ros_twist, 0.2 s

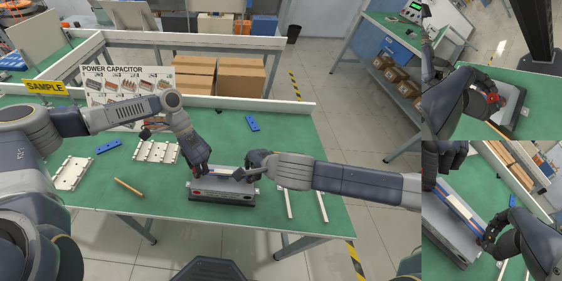R 412 -94 131, 0 0 -100, 97 25 -1, 19, tips 19 30 124, 24 64 125, 4 63 124, -10 43 56, -22 42 51. L 409 94 131, -1 -1 -100, 66 76 -1, 17, tips 18 -30 124, 23 -61 124, 4 -64 126, -10 -43 56, -22 -42 51. Base. Head 6 50. Camera 110 9 648, 64 7 -77, 11 -99 0

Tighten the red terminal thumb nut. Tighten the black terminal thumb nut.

right_twist: {linear: {x: 0.000, y: 0.000, z: 0.000}, angular: {x: 0.00, y: 0.00, z: 0.00}}
right_gripper: {position: 0.004}
right_thumb: {thumb_x: -0.007, thumb_y: 0.000, thumb_z: 0.000}
right_index: {index_x: 0.000, index_y: 0.000, index_z: 0.000}
right_middle: {middle_x: 0.000, middle_y: 0.000, middle_z: 0.000}
right_ring: {ring_x: 0.000, ring_y: 0.000, ring_z: 0.000}
right_little: {little_x: 0.000, little_y: 0.000, little_z: 0.000}
left_twist: {linear: {x: 0.000, y: 0.000, z: 0.000}, angular: {x: 0.00, y: 0.00, z: 0.00}}
left_gripper: {position: 0.002}
left_thumb: {thumb_x: 0.000, thumb_y: 0.000, thumb_z: 0.000}
left_index: {index_x: 0.000, index_y: 0.000, index_z: 0.000}
left_middle: {middle_x: 0.000, middle_y: 0.000, middle_z: 0.000}
left_ring: {ring_x: 0.000, ring_y: 0.000, ring_z: 0.000}
left_little: {little_x: 0.000, little_y: 0.000, little_z: 0.000}
cmd_vel: {linear: {x: 0.000, y: 0.000}, angular: {z: 0.00}}
head: {pan: 0.00, tilt: 0.00}
